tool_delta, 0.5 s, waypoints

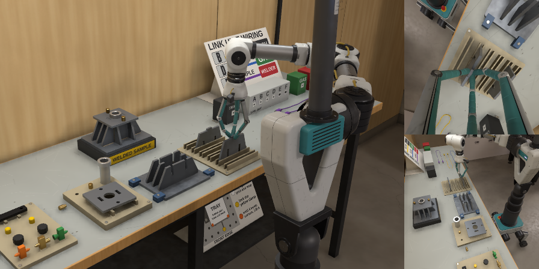R 126 780 1599, 0 100 0, -71 0 71, 3, tips 0 -10 199, 4 5 197, -4 5 198. Base. Camera 868, 1 44 90, 100 -2 0

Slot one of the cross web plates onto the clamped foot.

R500500496500500500520t500523489i483481489m518480488
